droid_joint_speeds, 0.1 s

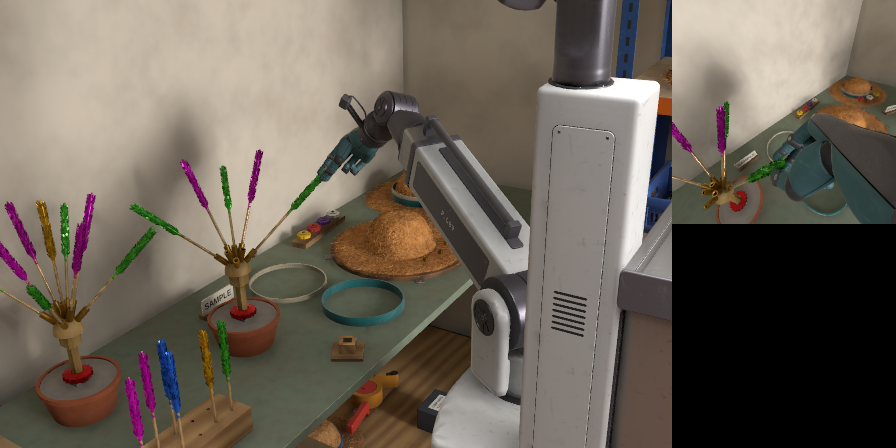R joints 34 112 34 21 -69 41, 616 -252 1143, 49 50 -72, 56 -81 -18, 5, tips 15 34 122, 24 57 122, 6 50 123, -8 31 73, -17 31 65. Torso joints 607. Base. Camera -310 1002 1696, 54 -75 -40, -82 -57 -5

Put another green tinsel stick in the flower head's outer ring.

[-0.11, -0.11, -0.012, -0.06, 0.14, 0.07, 1.00, 0.000, 0.000, 0.000, 0.000, 0.000, 0.000, 0.000, 0.000, 0.000, 0.000, 0.000, 0.000, 0.000, 0.000, 0.000, 0.000, 0.000, 0.000, 0.00]
